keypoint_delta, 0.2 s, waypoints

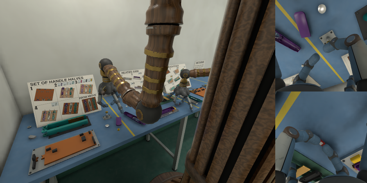R 379 533 980, -2 100 4, -85 0 -53, 13, tips 0 -16 163, 137 0 165, 0 17 163, -131 0 169. L -189 430 757, 1 100 0, -72 0 -69, 18, tips 0 19 163, 146 0 157, 0 -19 163, -142 0 161. Base. Camera 1339, 1 39 92, 100 -2 0

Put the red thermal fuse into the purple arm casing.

R499492501489500493511500507t500503497i493500505m500494496r507500504 L500500501496500496503500501t500500500i500500500m500500500r496500496 B500500500
